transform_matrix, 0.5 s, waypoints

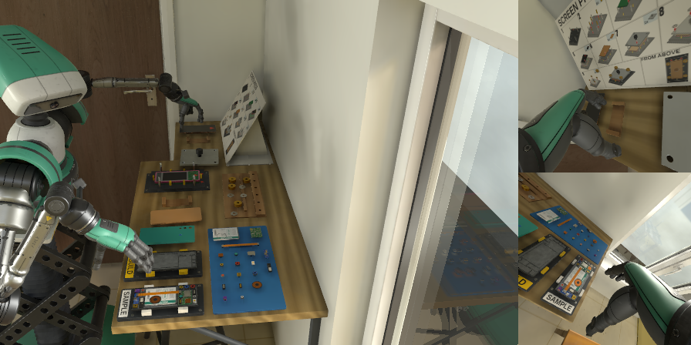R 322 -435 1029, 0 0 -100, 100 0 0, 96, tips 15 -12 123, 21 106 124, 4 106 125, -13 107 122, -28 104 102. L 492 565 953, 1 0 -100, -79 -62 0, 84, tips 15 3 124, 24 -96 125, 6 -96 125, -10 -40 66, -22 -39 59. Base. Camera 495 -1339 1761, 13 87 -48, 99 -14 3
right matrix: 0.000 1.000 0.003 0.322 1.000 0.000 0.000 -0.435 0.000 0.003 -1.000 1.029; gripper: 0.096; thumb: 0.015 -0.012 0.123; index: 0.021 0.106 0.124; middle: 0.004 0.106 0.125; ring: -0.013 0.107 0.122; little: -0.028 0.104 0.102
left matrix: 0.618 -0.786 0.008 0.492 -0.786 -0.618 -0.004 0.565 0.008 -0.004 -1.000 0.953; gripper: 0.084; thumb: 0.015 0.003 0.124; index: 0.024 -0.096 0.125; middle: 0.006 -0.096 0.125; ring: -0.010 -0.040 0.066; little: -0.022 -0.039 0.059
base: 0.000 0.000 0.000

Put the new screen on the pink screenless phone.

left matrix: 0.954 -0.301 0.011 0.509 -0.301 -0.954 0.004 0.657 0.009 -0.007 -1.000 0.949; little: -0.021 -0.039 0.059
